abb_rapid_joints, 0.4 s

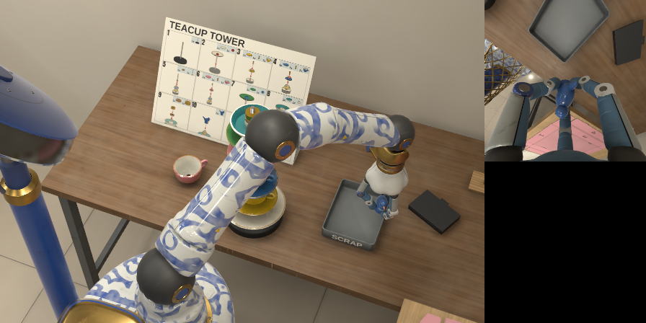R joints 31 42 -11 82 8 58 36, 481 -335 183, -1 1 -100, 17 -99 -1, 19, tips 0 -17 146, 14 9 146, -16 9 147. Torso joints 536. Camera -632 -431 1686, 59 23 -78, 34 -94 -2
MoveAbsJ [31.5,42.3,-10.8,81.6,8.4,57.7,36.1], vmax, fine, tool0;
g_MoveTo 19.1;
Set_thumb [0.0,-17.2,146.0];
Set_index [14.3,8.5,146.4];
Set_middle [-16.3,9.4,146.9];
Set_torso [536.1];

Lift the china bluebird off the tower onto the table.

MoveAbsJ [35.9,55.9,-13.4,72.7,13.9,53.3,45.3], vmax, fine, tool0;
g_MoveTo 3.9;
Set_thumb [-1.0,-8.9,142.6];
Set_index [0.6,3.1,139.3];
Set_middle [1.9,1.6,137.4];
